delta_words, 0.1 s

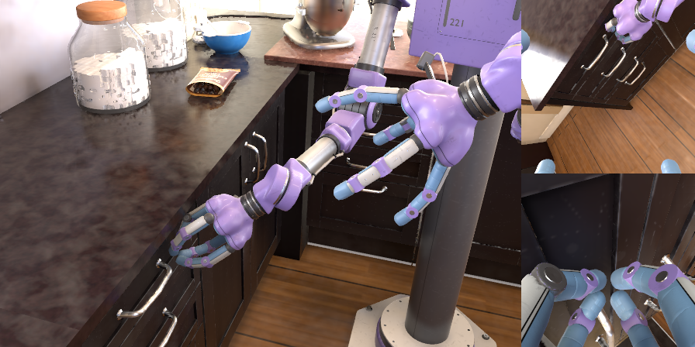R -176 764 956, -83 54 -16, 41 41 -81, 14, tips 0 -16 178, 18 0 179, 0 18 179, -18 0 179. L 168 418 752, -69 67 27, 42 7 90, 195, tips 0 110 179, 110 0 179, 0 -110 179, -110 0 179. Camera 1555, 0 51 86, 100 0 0

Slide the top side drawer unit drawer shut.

R right 13 up 7 near 1 tipnear 1 tipright 4 open 56t500460501i527500500m500527500r473500500 L right 0
